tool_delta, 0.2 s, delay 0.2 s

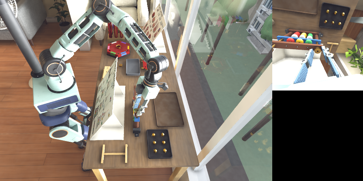R 24 711 497, -25 96 -9, 40 2 -91, 36. Base. Camera 921, 2 75 66, 100 -2 0

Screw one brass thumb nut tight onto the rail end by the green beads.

R497501500498526500500
